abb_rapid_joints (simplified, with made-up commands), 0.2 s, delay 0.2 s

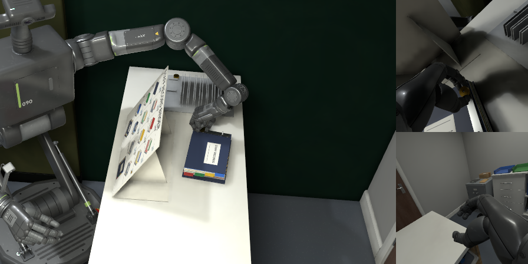R joints 95 67 -99 112 14 -24 133, 590 -207 200, 46 71 -53, 89 -35 29, 35, tips 15 22 124, 24 72 125, 7 72 125, -10 40 66, -21 39 60. L joints -58 121 30 64 141 -96 -148, 389 499 56, 0 0 -100, 71 70 0, 16, tips 15 -31 124, 24 -63 125, 6 -62 125, -10 -43 56, -22 -42 51. Torso joints 234. Base. Camera 1427 -524 1383, -53 51 -68, 63 77 9
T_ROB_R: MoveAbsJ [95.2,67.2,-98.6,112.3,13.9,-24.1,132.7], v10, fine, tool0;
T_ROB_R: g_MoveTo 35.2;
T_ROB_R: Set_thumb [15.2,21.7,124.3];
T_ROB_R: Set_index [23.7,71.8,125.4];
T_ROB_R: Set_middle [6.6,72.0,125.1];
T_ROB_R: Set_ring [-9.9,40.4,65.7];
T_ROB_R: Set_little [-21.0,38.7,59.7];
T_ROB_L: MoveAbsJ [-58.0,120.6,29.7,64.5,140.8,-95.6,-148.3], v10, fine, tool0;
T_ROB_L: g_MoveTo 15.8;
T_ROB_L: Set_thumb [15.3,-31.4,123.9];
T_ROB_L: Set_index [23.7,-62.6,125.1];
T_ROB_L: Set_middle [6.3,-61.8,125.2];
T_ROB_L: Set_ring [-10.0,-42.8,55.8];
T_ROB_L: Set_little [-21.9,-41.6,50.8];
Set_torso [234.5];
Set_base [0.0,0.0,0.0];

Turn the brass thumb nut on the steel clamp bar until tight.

T_ROB_R: MoveAbsJ [95.2,67.3,-98.6,112.5,13.8,-24.1,132.7], v10, fine, tool0;
T_ROB_R: g_MoveTo 35.0;
T_ROB_R: Set_thumb [15.3,21.8,124.3];
T_ROB_R: Set_index [23.5,72.1,125.4];
T_ROB_R: Set_middle [6.6,72.4,125.1];
T_ROB_R: Set_ring [-9.9,40.9,64.8];
T_ROB_R: Set_little [-20.7,38.6,59.8];
T_ROB_L: MoveAbsJ [-58.7,123.7,30.4,66.3,133.4,-98.5,-161.2], v80, fine, tool0;
T_ROB_L: g_MoveTo 0.6;
T_ROB_L: Set_thumb [16.2,-49.2,117.9];
T_ROB_L: Set_index [21.9,-53.6,122.1];
T_ROB_L: Set_middle [6.2,-53.6,122.0];
T_ROB_L: Set_ring [-10.2,-43.0,55.6];
T_ROB_L: Set_little [-21.4,-41.2,51.4];
Set_base [0.1,0.0,0.0];
